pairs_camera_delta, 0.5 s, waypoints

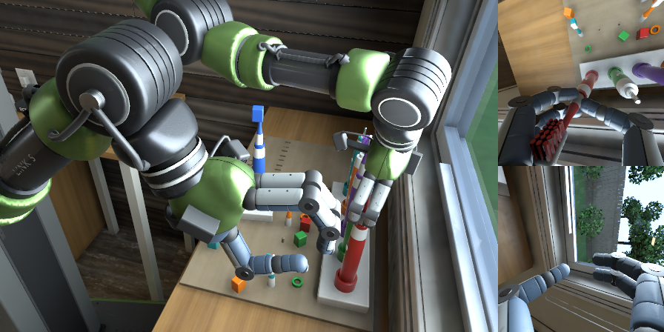R 67 84 363, 88 47 10, 43 -69 -58, 29, tips 0 -24 129, 12 23 131, -12 23 131. L 181 86 608, -20 88 43, 48 -29 83, 0, tips 0 7 127, 12 -11 132, -12 -4 128. Base. Camera 623, 1 -80 -60

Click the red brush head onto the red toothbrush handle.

R: position x=-2 y=-1 z=+0 rotation rx=-0.1 ry=+0.0 rz=-0.1 grip=+1 thumb thumb_x=+0 thumb_y=+0 thumb_z=+0 index index_x=+0 index_y=+0 index_z=+0 middle middle_x=+0 middle_y=+0 middle_z=+0 | L: position x=-1 y=-3 z=-3 rotation rx=-0.3 ry=+0.1 rz=-0.1 grip=+1 thumb thumb_x=+0 thumb_y=-4 thumb_z=-2 index index_x=+0 index_y=+9 index_z=-5 middle middle_x=+0 middle_y=+1 middle_z=+0
